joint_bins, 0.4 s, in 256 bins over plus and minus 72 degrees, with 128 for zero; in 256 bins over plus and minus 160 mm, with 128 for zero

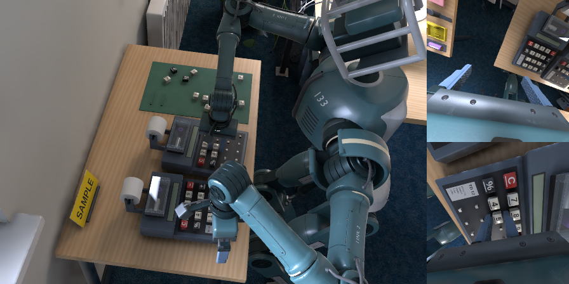R joints 94 16 -109 108 -92 71 5, 365 -9 835, 0 1 -100, 100 -6 0, 25. L joints 117 85 -89 115 -75 114 -138, 328 401 1066, 0 0 -100, 15 -99 0, 110. Torso joints 350. Base. Camera 353 849 1963, 2 -61 -79, -99 -11 7

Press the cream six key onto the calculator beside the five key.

133 134 132 132 134 133 125 59 128 128 128 128 128 128 128 255 128 128 128 128
